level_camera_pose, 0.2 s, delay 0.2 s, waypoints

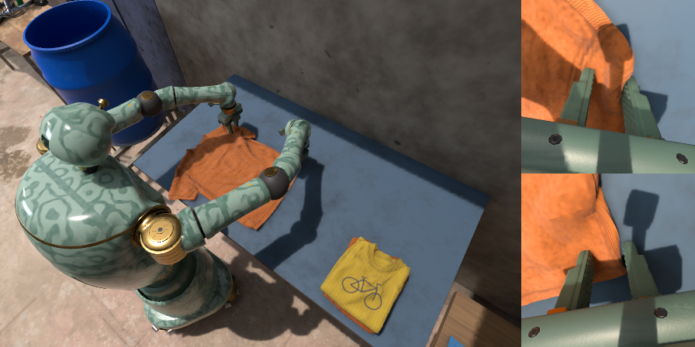R 68 1005 657, -1 100 -1, 60 1 80, 31. L -202 1004 863, 0 100 -2, 60 1 80, 29. Base. Camera 1020, -7 85 52, 100 8 0
R517751414499600499560501580031 L450751466500600498560501580029 B500500500

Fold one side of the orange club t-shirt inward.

R516752413498600500560501580000 L449752465500600498560501580000
